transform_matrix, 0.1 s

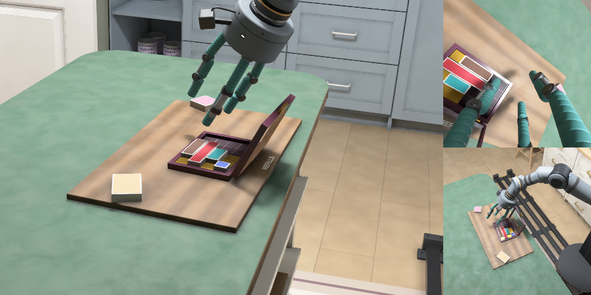R 618 -385 74, 46 -15 -87, 84 -24 49, 65. Camera 342 705 494, 21 -89 -41, -97 -25 4
matrix: 0.285 0.839 0.463 0.618 0.958 -0.244 -0.149 -0.385 -0.012 0.487 -0.874 0.074; gripper: 0.065

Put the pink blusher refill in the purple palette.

matrix: 0.368 0.809 0.459 0.634 0.930 -0.314 -0.191 -0.440 -0.010 0.497 -0.868 0.074
